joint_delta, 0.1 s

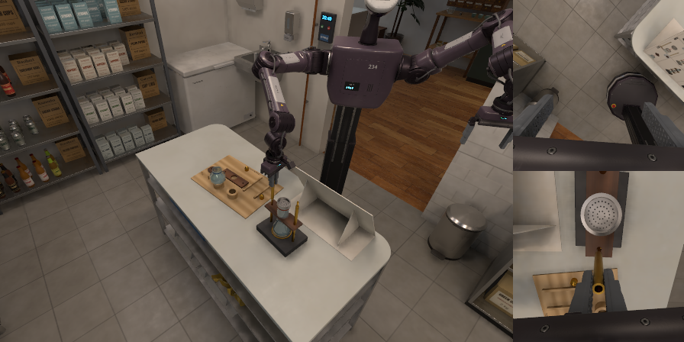R joints 105 38 -127 75 -66 18 67, 571 -304 282, 0 0 -100, 87 -50 0, 13. L joints -23 139 22 90 -78 44 115, 483 394 534, 0 0 -100, 0 -100 0, 110. Torso joints 919. Base. Camera 1441 -170 1087, -74 -18 -65, -23 97 0

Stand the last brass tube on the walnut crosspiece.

R445503538479503465485487 L500497500503502497502500 T502 B500500500
